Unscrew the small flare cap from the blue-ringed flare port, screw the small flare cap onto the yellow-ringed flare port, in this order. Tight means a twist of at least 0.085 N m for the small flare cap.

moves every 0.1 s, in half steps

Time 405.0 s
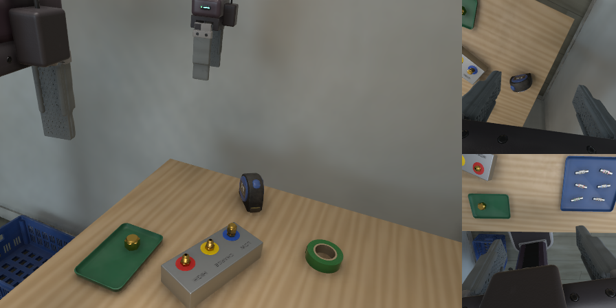C528 R457541310500600500484500401094e417427313 L490545412500600500516500599094e444436411

R498498500 L498498500
R498504500 L498504500
R498518500e502520500 L498518500e502520500
R498534500e502536500 L498534500e502538500
R498546500e502548500 L498546500e502548500
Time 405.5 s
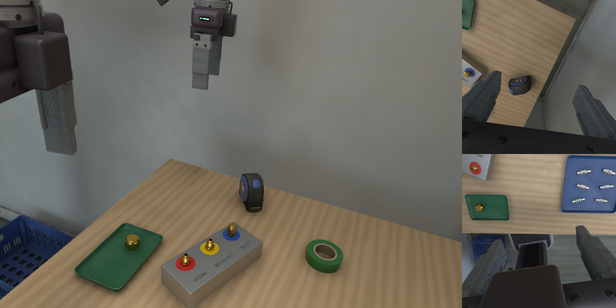C528 R457546310500600500484500401094e417431313 L490551412500600500516500599094e444440411

R498550500e504550498 L498548500e504548500
R498546500e504546500 L496546500e502546500
R496536500e500540500 L498534500e498540500
R496520500e494528499 L498520500e494530499
hold
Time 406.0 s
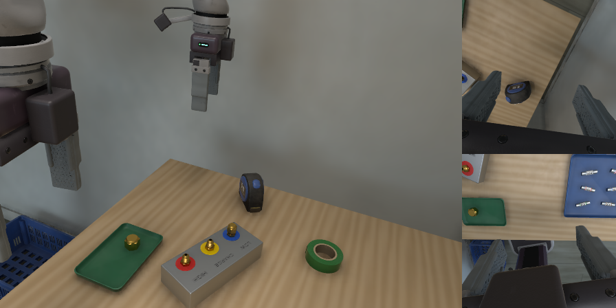C528 R457556310500600500484500401094e417441313 L490561412500600500516500599094e444451411

hold
hold
hold
hold
L504504478500526500460
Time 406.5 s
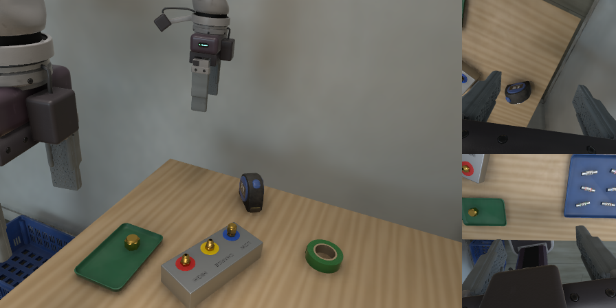C528 R457556310500600500484500401094e417442313 L491561412500600500518500598094e444451411

L510510455500558500460
L516518433500588500460
L521522420500608500474
L522526412500618500500
L524528410498620498500
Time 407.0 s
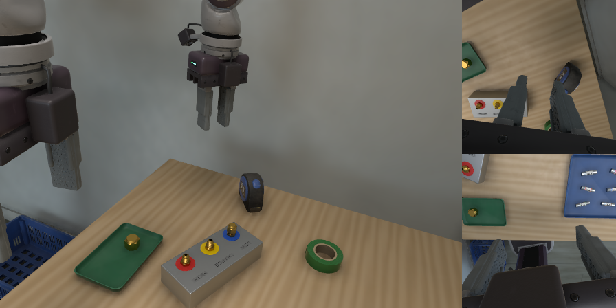C528 R457556310500600500484500401094e417442313 L496566392499600501588500547032e448458400

L522530410498620498500
L522532412498620498500
L524534414498620500500
L524540416498620500500
L521546420498620498500
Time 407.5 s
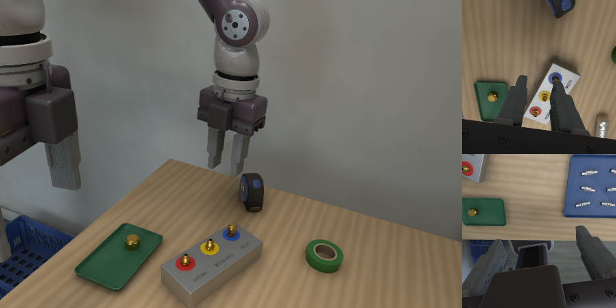C528 R457556310500600500484500401094e417441313 L503576369499600501581501442032e452473387

L518552427498616498500
L515550447498596498500
L507546468498574498500
L501528488498540498500
L500508498498514498500
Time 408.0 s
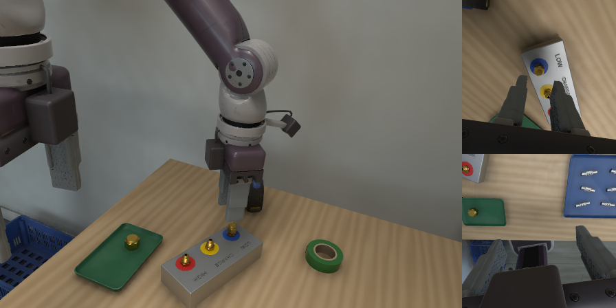C528 R457556310500600500484500401094e417441313 L506587359500600501528501404032e453490380

hold
hold
hold
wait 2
L498496502
hold
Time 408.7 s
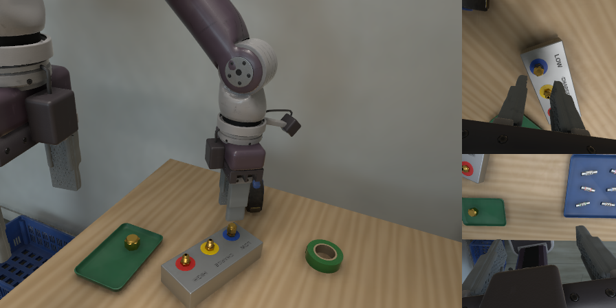C528 R457556310500600500484500401094e417441313 L506587359500600500528500404032e453489380

hold
hold
L502516504
L505534507
L505542507
L504540504498500500500
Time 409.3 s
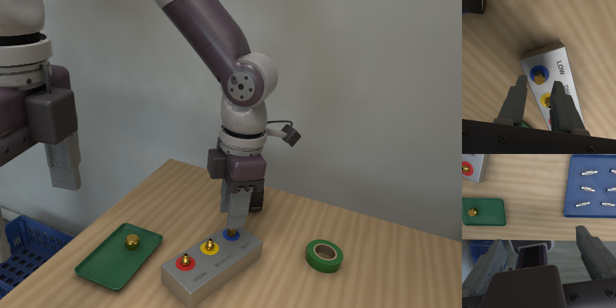C528 R457556310500600500484500401094e417441313 L507593360500600501528501404032e454496381

L500530502
L498520500
L496510500
hold
hold
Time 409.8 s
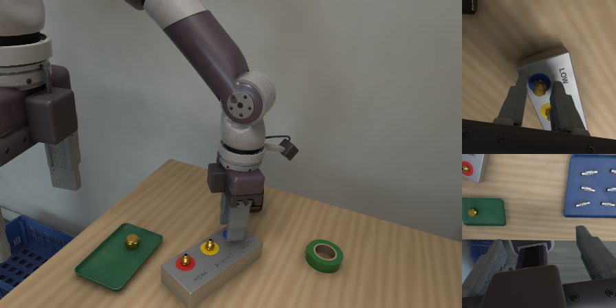C528 R457556310500600500484500401094e417441313 L508598360500600500528500404032e454501381

hold
L498498502500500500468
hold
hold
hold
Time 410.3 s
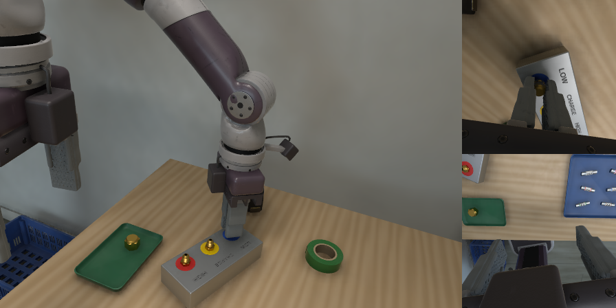C528 R457556310500600500484500401094e417441313 L508598360500600500528500404014e454501381

L498496502500476500500
L498496502500430500500
L498496502500394500500
L498496502500384500500
L498496502502382500500
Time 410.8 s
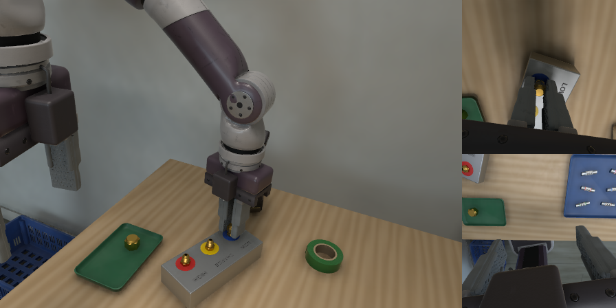C528 R457556310500600500484500401094e417441313 L508598360500600500587499450014e454501381

L498496502502382502500
L498496502500384502500
L498496502500384500500
L498496502500384500500
L498496502500384502500
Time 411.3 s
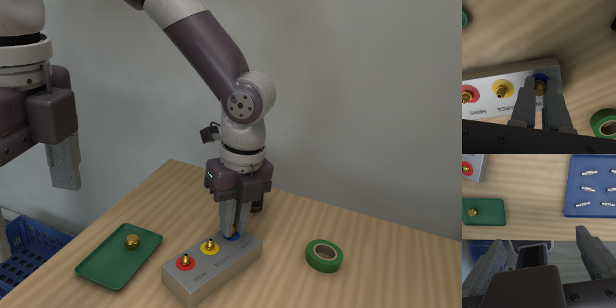C528 R457556310500600500484500401094e417441313 L508598360500600500585500552014e454501381

L498496502500382502500
L498496502500382500500
L498496502500384500500
L498496502500384500500
L498496502500382500500
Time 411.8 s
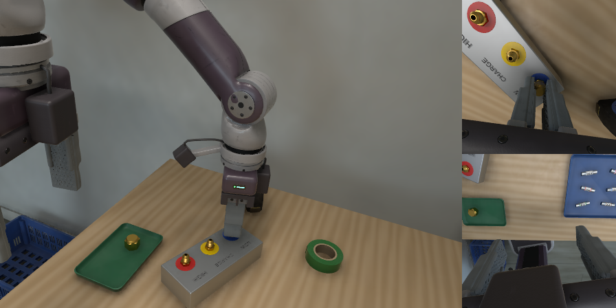C528 R457556310500600500484500401094e417441313 L508598360500600500494500600014e454501381

L498496502500382500500
L498496502500384502500
L498496502500382502500
L498496502500384500500
L498496502500384500500
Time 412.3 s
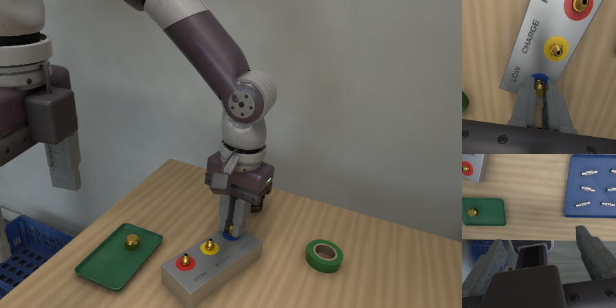C528 R457556310500600500484500401094e417441313 L508598360500600500409500541014e454502381

L498496502500382500500
L498496502502384500500
L498496502502382500500
L498496502500382500500
L498498500500394500500
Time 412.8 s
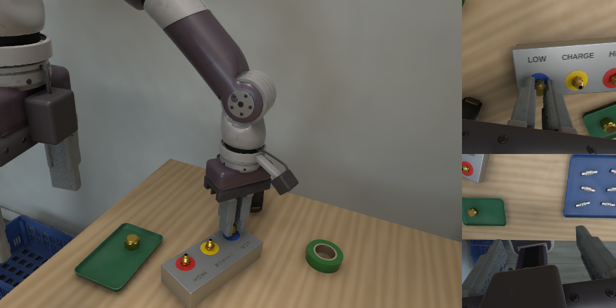C528 R457556310500600500484500401094e417442313 L508598360500600500420500440014e454501381

L498496500500416500500
L498498502500444500500
L498498502500470500500
L498498502500488500512
hold
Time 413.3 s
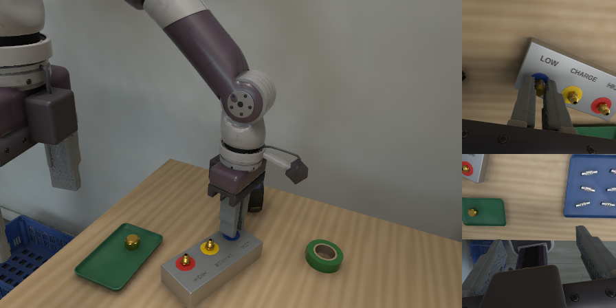C528 R457556310500600500484500401094e417442313 L508598360500600500447500415014e454501381

hold
hold
hold
hold
hold
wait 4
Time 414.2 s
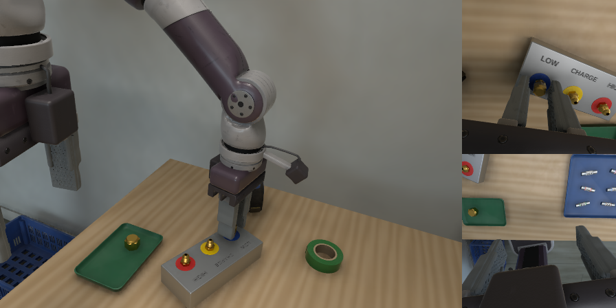C528 R457556310500600500484500401094e417441313 L508598360500600500447500415026e454501381

L498496500500550500500
L498496500500600500500
L498498502500620498500
L498498502498622498500
L498498500498622500500
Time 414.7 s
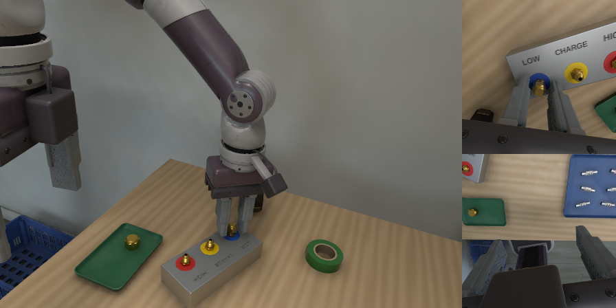C528 R457556310500600500484500401094e417441313 L508597360500600500402500480026e454501381

L498498502500620500500
L498498502500622500500
L498498502500622500500
L496498502500622500500
L496498500498622500500
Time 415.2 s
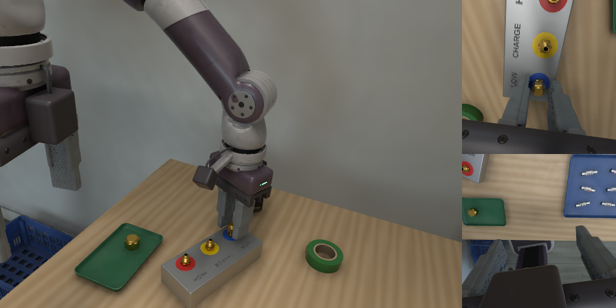C528 R457556310500600500484500401094e417441313 L508598361500600500440500580026e454502381

L498496500498622500500
L498498502500622498500
L498498502500622498500
L498498502500622500500
L498498502500622500500
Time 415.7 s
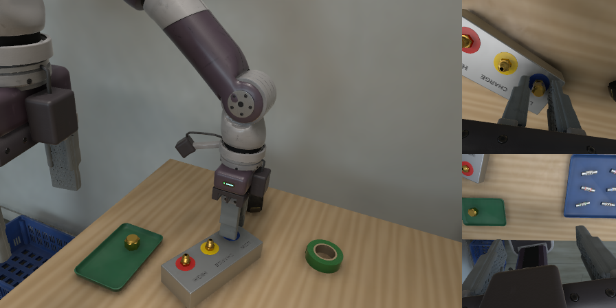C528 R457556310500600500484500401094e417441313 L508598360500600500545500589026e454502381

L498498502500622500500
L496498500500622500500
L496498500498622498500
L496498502498622498500
L498496502500622498500
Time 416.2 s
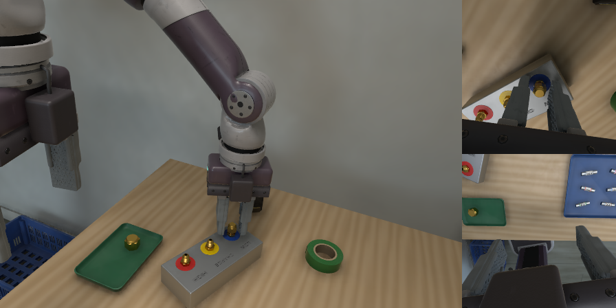C528 R457556310500600500484500401094e417441313 L508598360500600499600500497026e454501381

L500496502500622500500
L498498500500618500500
L498498500500600498500
L498498502500578498500
L498498502500548500500
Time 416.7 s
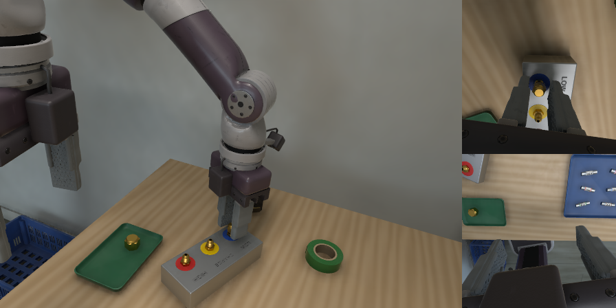C528 R457556310500600500484500401094e417441313 L508597360500600500554500416026e454501381

L498498502500520500474
hold
hold
L496498502500500500500
hold
hold
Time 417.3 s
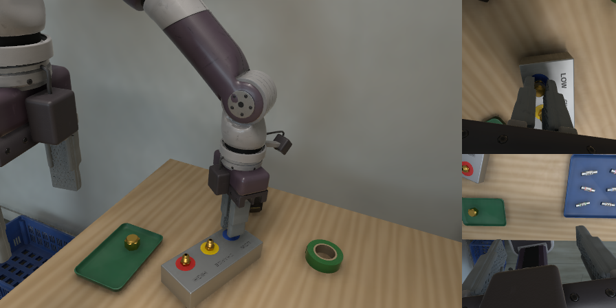C528 R457556310500600500484500401094e417441313 L508598360500600500546500411014e454502381

L496498502500450500500
L496498502500400500500
L496498502500380500500
L496498502500378500500
L496498502500378502500
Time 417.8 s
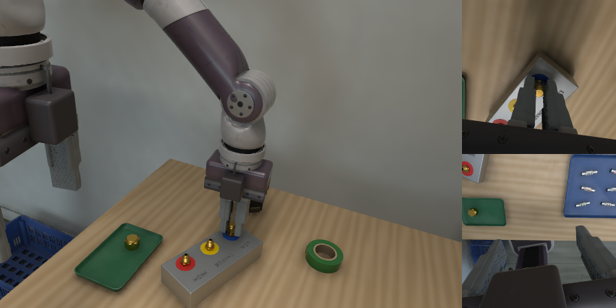C528 R457556310500600500484500401094e417441313 L508597360500600500598500483014e454501381

L496498502500378502500
L496498502500378500500
L496498500500378500500
L498498500500378502500
L498498500500378502500
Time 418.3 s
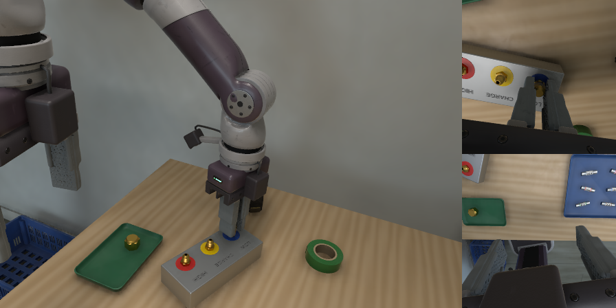C528 R457556310500600500484500401094e417441313 L508597360500600500558500581014e454501381

L498498500500378500500
L498498502500378500500
L498498502500378500500
L498498502500378500500
L498498500500378500500
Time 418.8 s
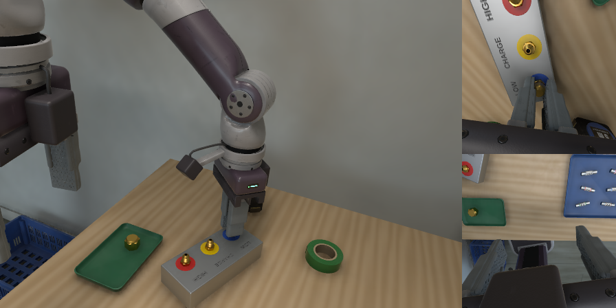C528 R457556310500600500484500401094e417442313 L508597360500600500452500588014e453501381

L498498502500378502500
L498498502500378500500
L498498502500378500500
L498498502500378500500
L498498502500378500500
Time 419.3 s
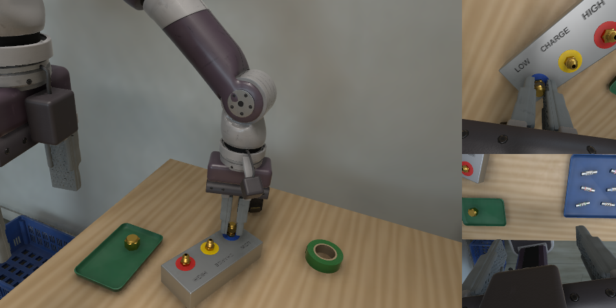C528 R457556310500600500484500401094e417442313 L508597360500600500400500495014e454501381

L498498502500378500500e502498500
L498498502500380500500
L498498502500398502500
L498498502500422502500
L498498502500454500500
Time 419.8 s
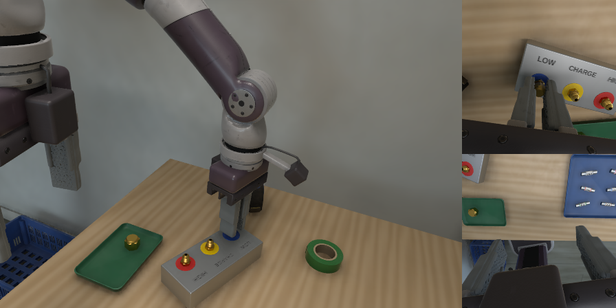C528 R457556310500600500484500401094e416442313 L508597360500600500442500418014e454501381

L498498502500480500512
L498498502500494500500
hold
hold
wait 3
L496498500500550500500
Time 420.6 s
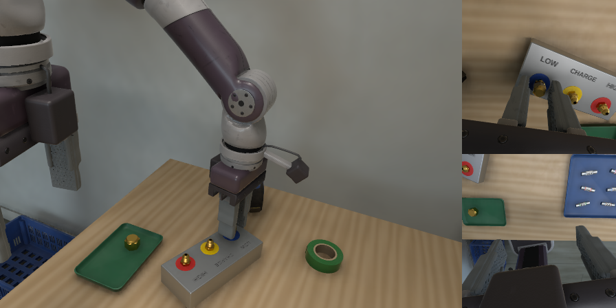C528 R457556310500600500484500401094e417442313 L508597360500600500446500416026e454501381

L496498502500600500500
L498498502500620500500
L498496502500620498500
L498498502498622498500
L498498500498622500500
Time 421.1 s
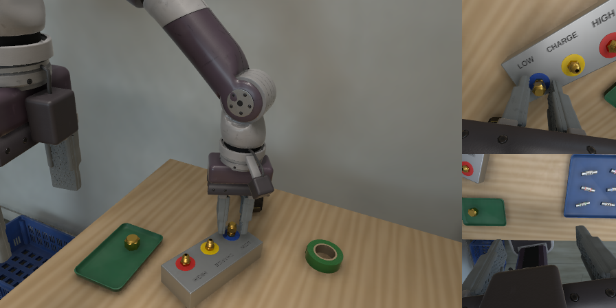C528 R457556310500600500484500401094e417442313 L508597360500600500400501502026e454500381

L496498502500622500500
L498498502500620500500
L498498502500622500500
L498498502500622500500
L496498500500622500500
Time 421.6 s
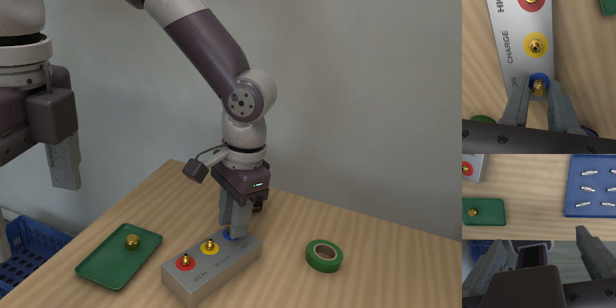C528 R457556310500600500484500401094e417442313 L508597360500600500459500591026e454501381

L496498500500622500500
L498498502498620500500
L498498502498622500500
L498498502500622498500
L498498502500622498500
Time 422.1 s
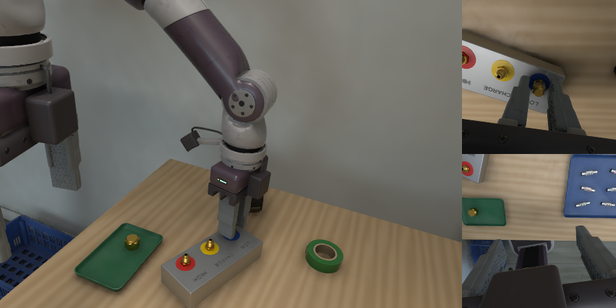C528 R457556310500600500484500401094e417442313 L508597360500600500565500576026e454501381

L496498500500620500500
L496498500500622500500
L498498502500622498500
L498498502498622498500
L498498502500622500500
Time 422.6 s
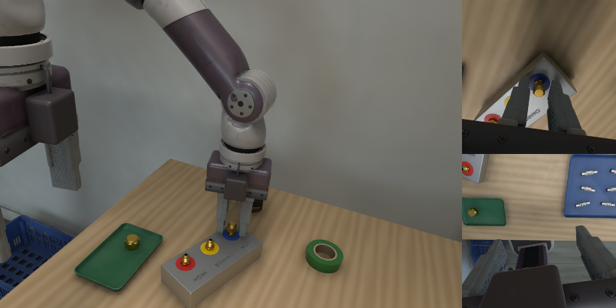C528 R457556310500600500484500401094e417442313 L508597360500600500597500475026e454501381

L498496502500618500500
L498498500500602500500
L498498500498578498500
L498498502498546498500
L498496502500520500474
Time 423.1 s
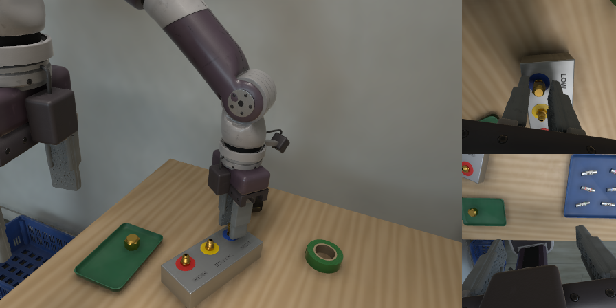C528 R457556310500600500484500401094e417442313 L508597360500600500549500413026e454501381

L498498502500506500500
L498498500
hold
hold
hold
L498498502500450500500
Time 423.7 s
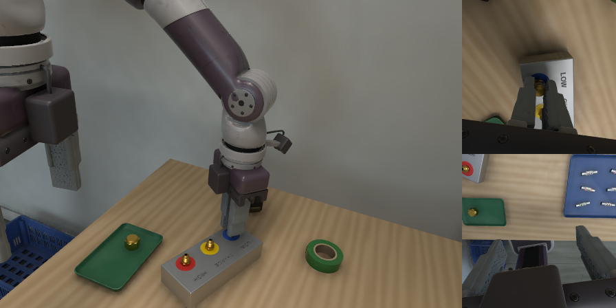C528 R457556310500600500484500401094e417442313 L508597360500600500550500413014e454501381

L498498502500400500500
L498498502500378500500
L498498502502378500500
L498498502502378502500
L498498502500378502500
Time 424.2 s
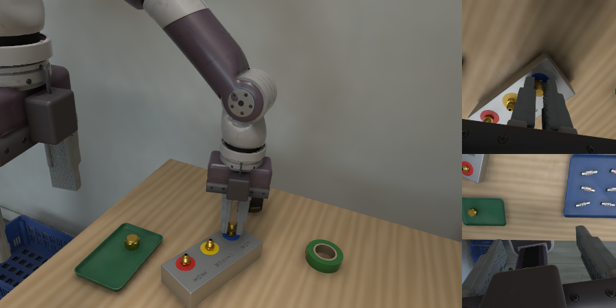C528 R457556310500600500484500401094e417442313 L508597360500600500600500506014e454501381

L498498502500380500500
L498498502500380500500
L498498502500378500500
L498498502500376500500
L498498502500378502500
